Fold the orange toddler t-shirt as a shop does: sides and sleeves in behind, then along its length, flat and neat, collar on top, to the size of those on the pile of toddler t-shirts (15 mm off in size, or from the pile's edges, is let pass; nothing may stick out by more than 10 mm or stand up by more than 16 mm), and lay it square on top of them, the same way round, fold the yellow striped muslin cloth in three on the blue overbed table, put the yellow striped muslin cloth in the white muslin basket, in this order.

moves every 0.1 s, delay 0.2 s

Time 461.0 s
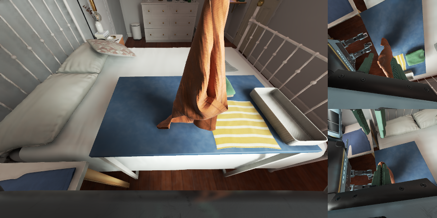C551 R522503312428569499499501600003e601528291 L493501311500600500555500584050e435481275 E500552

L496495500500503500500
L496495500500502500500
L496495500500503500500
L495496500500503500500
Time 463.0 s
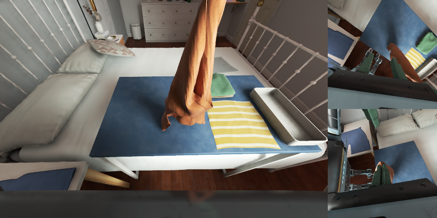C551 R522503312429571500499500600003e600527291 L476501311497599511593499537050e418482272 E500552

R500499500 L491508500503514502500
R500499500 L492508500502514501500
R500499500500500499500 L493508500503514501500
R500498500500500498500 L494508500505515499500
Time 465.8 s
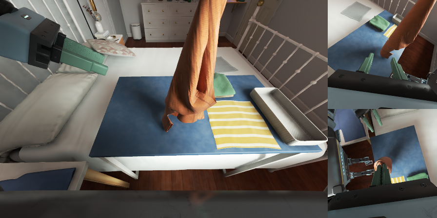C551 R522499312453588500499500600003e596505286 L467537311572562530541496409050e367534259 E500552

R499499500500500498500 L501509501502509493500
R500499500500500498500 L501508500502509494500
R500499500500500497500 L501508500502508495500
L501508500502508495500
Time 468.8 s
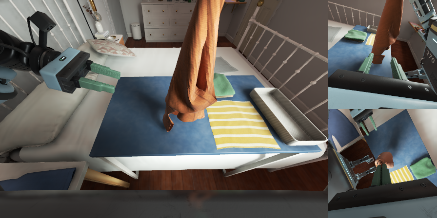C551 R522497312464593504528507596003e592497283 L470548311593537501501501400050e367551258 E500552

R500498499496514500500 L503499500
R500498499496514499500 L503499500
R500498500496515499500 L503499500
R500498500496516500500 L502500500500500499500
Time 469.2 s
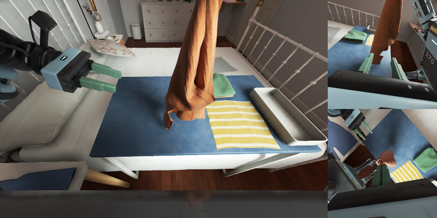C551 R522497311465594507548512587003e593496281 L471548311593536501501500400050e367551259 E500552

R500498500497516500500 L503500500
R500499500497516499500 L503499500e500497501
R500499499496517500500 L503499500
R500499500496517501500 L503499500500500499500
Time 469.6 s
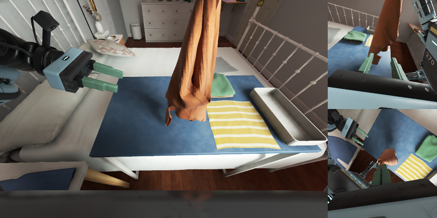C551 R522496311468594510567515572003e592493280 L472547311594535501501500400050e368551260 E500552

R500498500496517501500 L504499500
R500498500496517500500 L504499500500500499500
R499499500497518500500e500492493 L505499500
R499499500497518501500 L505499500500500499500
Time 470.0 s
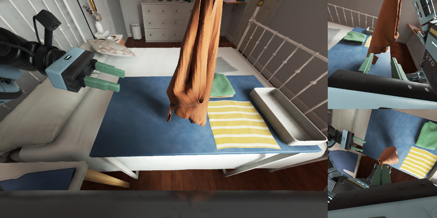C551 R522495311470595512583520551003e592491278 L474547311594534501501500400050e368550260 E500552

R500498500497518501500 L505499500
R501498500496518501500 L505499501
R500499500496518501500 L505499501500500499500
R500499500497518501500 L505499501
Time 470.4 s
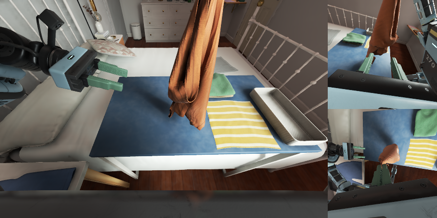C551 R521495311473595515594523526003e592488276 L476546311594533501501500400050e369551262 E500552

R500499500497517501500 L504499500
R500500500496517501500 L504499500500500499500
R500500500496517501500 L504500501
R500500500497517501500 L504500501
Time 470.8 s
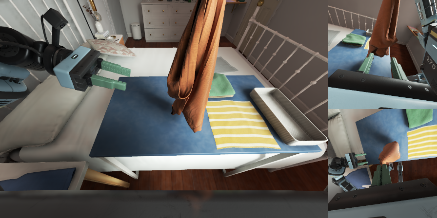C551 R522495311476595517597525499003e591486274 L478546312595532501501500400050e370551263 E500552

R500499499498517501500 L504500500
R500500499498516502500 L504500500500500499500
R500500500498516502500 L504500501
R500500501498516502500e499501501 L503500501500500499500
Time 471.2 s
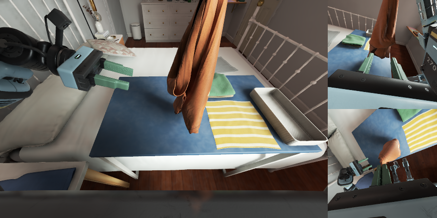C551 R522495311479596519593526473003e591484272 L480546312595531501501500400050e371552264 E500552

R500499500499515502500 L503500500
R500500500499515501500 L503500500
R500499500499514501500 L503500500
R500500500498514502500 L503500501500500499500
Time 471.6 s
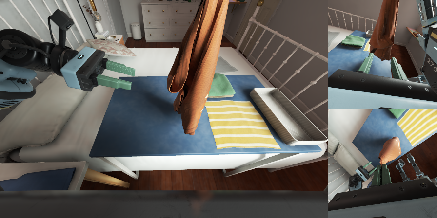C551 R522494311480596521583528452003e591484272 L481546312595530501501500400050e371552265 E500552

R500500500498513502500 L503500501
R500500500499513501500e498501502 L502500501
R500500500499512501500 L502500500
R500500500498511501500e498502503 L502500500500500499500
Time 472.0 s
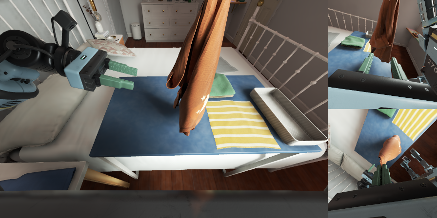C551 R522494311483596523570528435003e590483271 L483546312596529500501500400050e372552266 E500552

R500500500498511501500 L502500500
R500500500499511501500 L502500501
R500500500499510501500 L502500501
R500500500499509501500 L502500500
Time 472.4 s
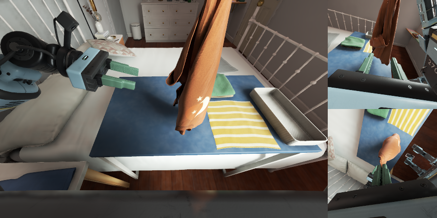C551 R522495311485596523557528423003e589483272 L483546312596528500501500400050e373553266 E500552

R500500500
R500500500500502501500
hold
hold
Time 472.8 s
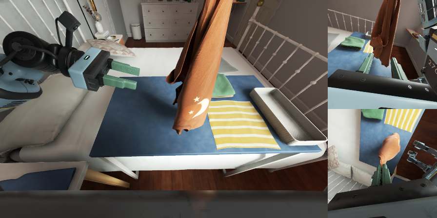C551 R522495311486596524549528417003e589482271 L484546312596528500501500400050e373553267 E500552

hold
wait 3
L502499499500498499508
L504499498500497499500
L505500498501496499500
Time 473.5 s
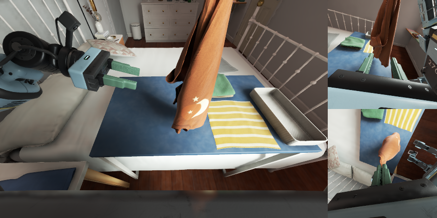C551 R522495311486596524548528417003e589483271 L484546312596528501501500400050e373553267 E500552

L507500498501495498500
L508499499500493498500
L509499499500492498500
L511500499501492498500
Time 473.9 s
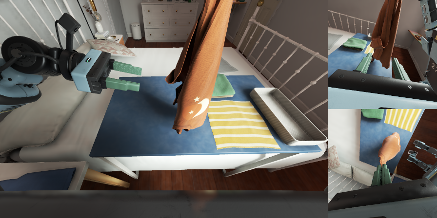C551 R522495311486596524548528417003e589483271 L487546312596526508508500400058e372552266 E500552

L512500499501492498500
L513499500500492497500e499484502
L513500500500491497500e502481504
L513500500501492498500e502483505
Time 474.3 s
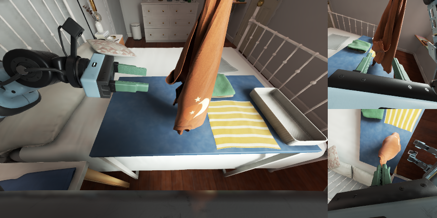C551 R522495311486596524548528417003e589483271 L492545311596522519520500402058e372547266 E500552

L513500500501493498500e506492508
L513500502500495498500e508504510
L514501504500496499500e512513513
L515502506500497499500
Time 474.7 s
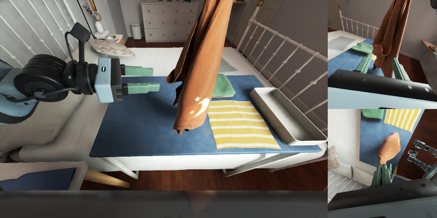C551 R522494311486596524548528417003e589482271 L497545311594519529530501405058e374543270 E500552

R500500500 L514503506500498499500
L513503506500498499500
L512503506
L510502506500498500500
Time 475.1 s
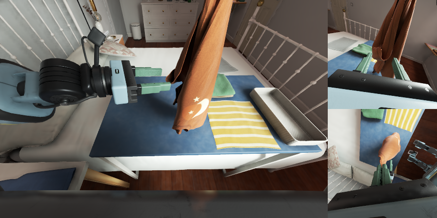C551 R522495311486596524548528417003e589483271 L504546313593517532533500406058e380550275 E500552

L508502505
L506502503
hold
hold
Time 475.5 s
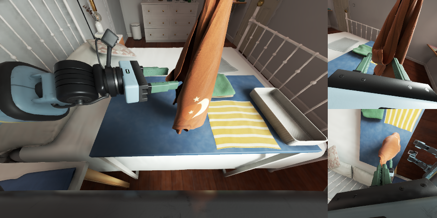C551 R522495311486596524548528417003e589482271 L508547315592517534535500406058e384553278 E500552

hold
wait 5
L500500500500500500497
hold
L500500500500500500497
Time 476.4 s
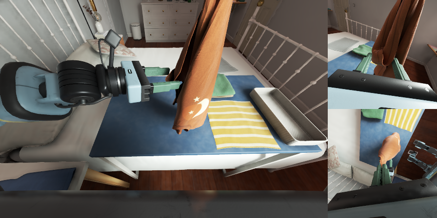C551 R522495311486596524548528417003e589483271 L508547315592517534535500406054e384553279 E500552

hold
L500500500500500500497
hold
L500500500500500500497
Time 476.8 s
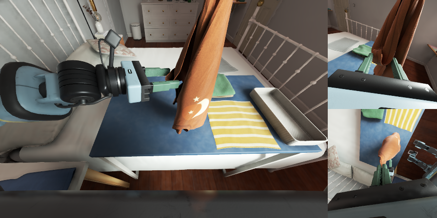C551 R522495311486596524548528417003e589483271 L508547315592517534535500406048e384553279 E500552

hold
L500500500500500500497
hold
L500500500500500500497
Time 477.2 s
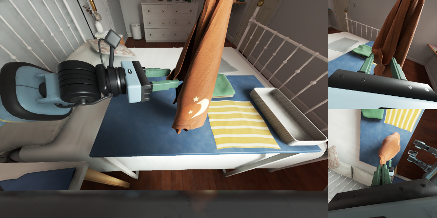C551 R522495311486596524548528417003e589483271 L508547315592517534535500406042e384553279 E500552

hold
L500500500500500500497
hold
L500500500500500500497
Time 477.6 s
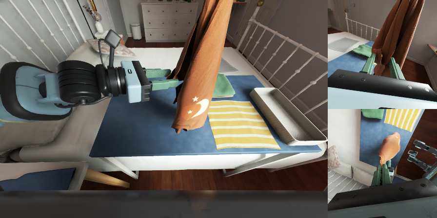C551 R522495311486596524548528417003e589483271 L508547315592517534535500406036e384553279 E500552

hold
L500500500500500500497
hold
L500500500500500500497
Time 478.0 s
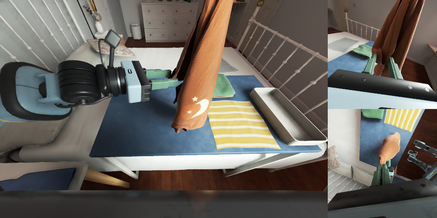C551 R522495311486596524548528417003e589483271 L508547315592517534535500406030e384553279 E500552

hold
L500500500500500500497
hold
L500500500500500500497
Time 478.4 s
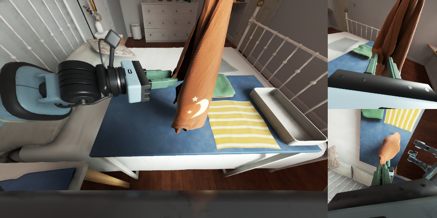C551 R522495311486596524548528417003e589483271 L508547315592517534535500406025e384553279 E500552

hold
L500500500500500500497
hold
L500500500500500500497
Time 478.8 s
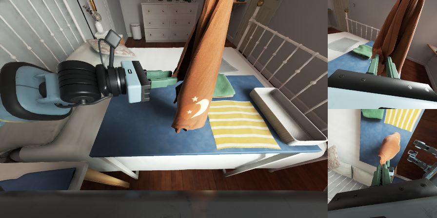C551 R522495311486596524548528417003e589483271 L508547315592517534535500406019e384553279 E500552

hold
L500500500500500500497
hold
L500500500500500500497
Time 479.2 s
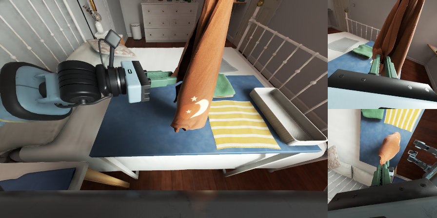C551 R522495311486596524548528417003e589483271 L508547315592517534535500406013e384553279 E500552

hold
L500500500500500500497
hold
L500500500500500500497
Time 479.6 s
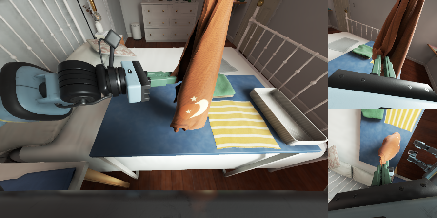C551 R522495311486596524548528417003e589483271 L508547315592517534535500406003e384553279 E500552

hold
hold
L500499500500500500507
L501499500
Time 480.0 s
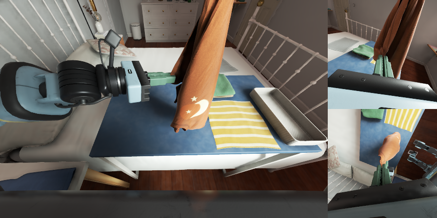C551 R522495311486596524548528417003e589483271 L508547315592517534535500406003e384553279 E500552

hold
hold
hold
hold
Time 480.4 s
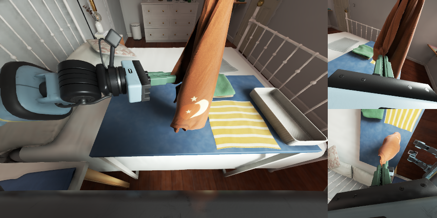C551 R522495311486596524548528417003e589483271 L509547315592517534535500406003e384553279 E500552

L501500500
hold
hold
hold
hold
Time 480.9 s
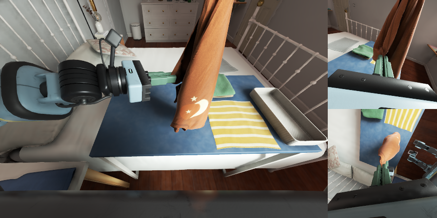C551 R522495311486596524548528417003e589483271 L509547315592517534535500406003e384553279 E500552

hold
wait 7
R500500500501496499500 L498499500500500501504
R500500500501492499500 L496498500500501502500
R501500500501490499500 L495498500499502503500
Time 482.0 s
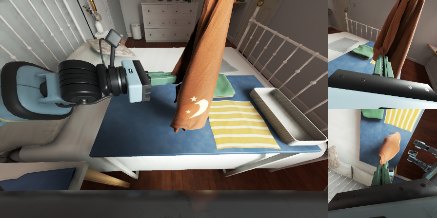C551 R522495311486596524549528417003e589483271 L509547315592517534535500406003e384552279 E500552

R501501500501489499500 L494498500499502503500
R500501500501489499500 L494498500499501503500e495483497
R500501500501488498500 L494498499499501503500
R500500500502487498500 L493497499499502504500
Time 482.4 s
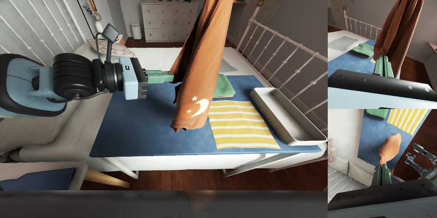C551 R522495311484596523562528427003e590484273 L506546315592521532533501406003e382546278 E500552

R500500500502487499500 L492496500499502504500
R500501500501487499500 L492496500499502504500
R500501500501486498500 L492496500498502504500
R500500500502485498500 L491495500498502504500e495490495
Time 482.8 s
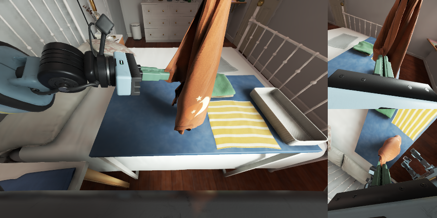C551 R522495311482596522575528440003e591486274 L503545315592527530531501405003e380540276 E500552

R500500500502485498500 L491494499499502504500e495491495
R501501500502484498500 L490495499499502504500e496492495
R501502501502484498500 L490494499499502504500
R501501501502484498500 L489493499499502505500
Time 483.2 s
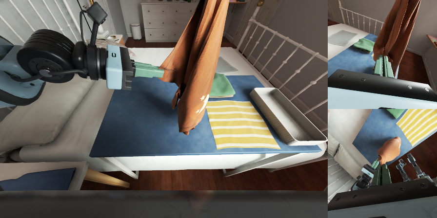C551 R522495311480596520587527460003e591488276 L499543315590533527528500404003e378536274 E500552

R500501500501484498500 L489493499498502505500
R500500500502483498500 L489492499499503506500
R500501500503483499500 L488492499499503507500
R501501500504483499500 L487491498499503508500
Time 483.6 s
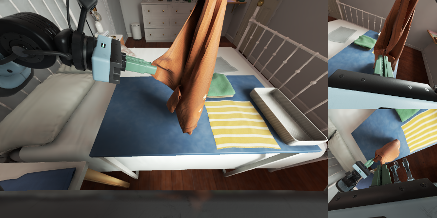C551 R522496311478596517595525483003e591490278 L494540315589540523525500403003e376534272 E500552

R501501500504482499500 L487489498500502509500
R500500500504482498500 L486488498500503509500
R500501500504482498500 L485487499500503509500
R500501500504483499500 L485488499500503509500
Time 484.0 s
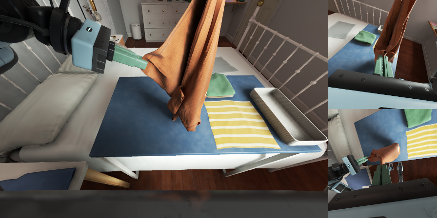C551 R522496311475595517597523511003e591492279 L489536314584551520522503402003e376530271 E500552

R501501500504483499500 L485487498500503509500
R501501500504482499500 L485485498500502509500
R501501500504482498500 L486485498500502509500
R501501500504483498500 L487486498500503509500
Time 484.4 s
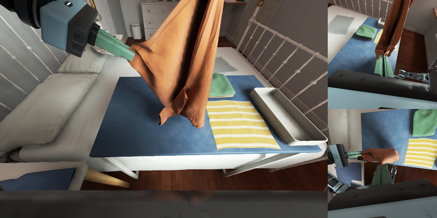C551 R522497311473595516591520537003e592494281 L482530314577562516517505402003e377525271 E500552

R500501500504483499500 L488486498500503509500
R500501500504482499500 L489485498500502509500
R501501500505483498500 L490485498500502508500e507482500
R500500500505484498500 L491486499500502508500
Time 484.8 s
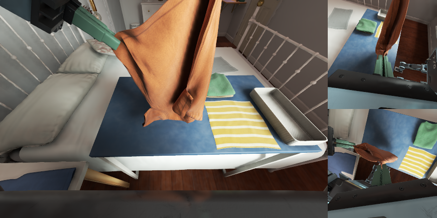C551 R523497311471595514578515561003e592496282 L476524313568572514512507401003e380519272 E500552

R500500500505484498500 L492486499501501508500
R501501500505484498500e502502500 L493486498501501508500
R501501500505484498500 L493486498501501508500
R500500500505485499500 L493486499501501508500
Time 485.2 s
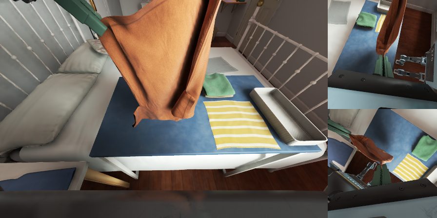C551 R523497311471595514561507579003e592498283 L472517313559580513509509401003e383512272 E500552

R500501500504486499500 L493486499501501507500
R500501500504486498500e502499498 L494486499501501507500
R500501500504486498500e504495495 L495487498501501507500
R501500500504487499500 L495487498501501507500
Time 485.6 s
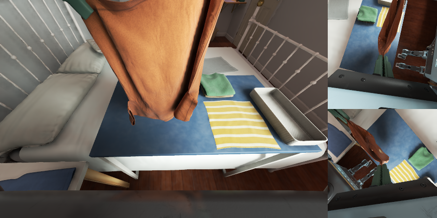C551 R523498311470594514541500591003e592498283 L469511312550586513507511401003e387506273 E500552

R501500500504487499500 L495487499501501506500
R500501500504488498500 L496488499500501506500
R499501500504488498500 L496488499500501506500
R500501500504489499500 L497488498501501506500
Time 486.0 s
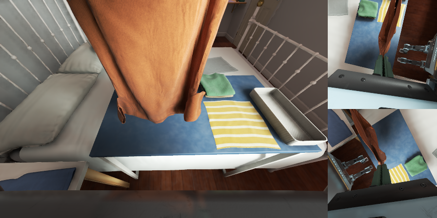C551 R523498312469594513522493597003e593498283 L467506312542590513504513401003e391501273 E500552

R501500500503490499500 L498488498501501505500
R501500500503490499500 L498489499501500505500
R500501500503491499500 L498491500500500504500
R500501500502495499500 L499495500500501503500
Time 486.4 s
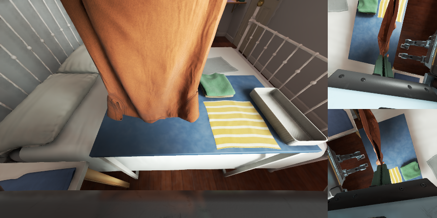C551 R523498312469594513506488599003e593499284 L466500311534593514502514401003e395497273 E500552

hold
L500500500500500500500
hold
hold
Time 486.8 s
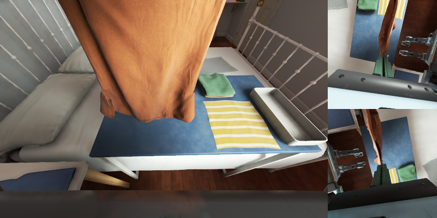C551 R523499312469594514499485599003e593499284 L466498311531594513500514401003e397495273 E500552

hold
hold
hold
hold
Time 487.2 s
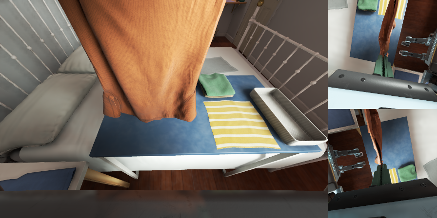C551 R523498311469594514499486599003e593499284 L466498311531594513501514401003e397495273 E500552

hold
hold
hold
hold
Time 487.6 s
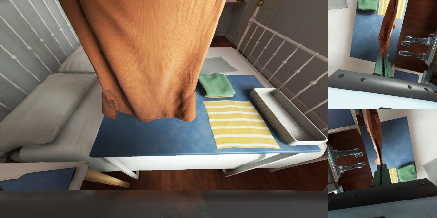C551 R523498311469594514499486599003e593499284 L466498311531594513501514401003e397495273 E500552

hold
hold
hold
hold
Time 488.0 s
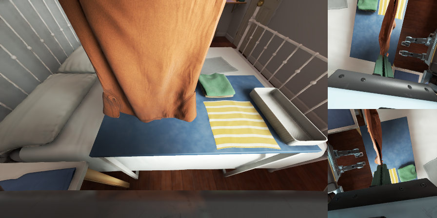C551 R523498311469594514499486599003e593499284 L466498311531594513501514401003e397495273 E500552

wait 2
R500500499 L500500499
R502500496499499502500 L502500496499500498500
R505501492498499504500 L504501492499500496500
R506501490497500505500 L505502491498500495500
R506501490497500505500 L505502490497501495500
R506502490497499505500 L505501490497501495500
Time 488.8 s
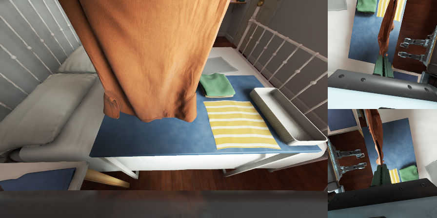C551 R525499309465593511499488599003e596501283 L467499308535593512502512401003e395497272 E500552

R506503490497499505500 L505502490498500495500
R506502490497500505500 L506502490498500495500
R506502490497500506500 L505503490497501494500e492504496
R505503490497500506500 L505503490497501494500e491505496
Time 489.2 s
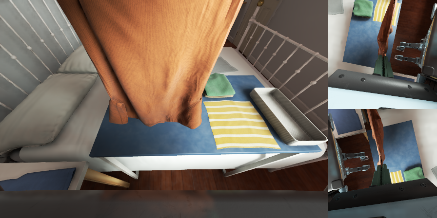C551 R527500304458590507500492600003e602505283 L469500304542590508502509400003e393499272 E500552

R505504490497499506500 L504503490497500494500
R505503490497499506500 L504504491497500494500
R505504490497499506500 L504504491497501494500
R505504491497500506500 L504504491497501494500
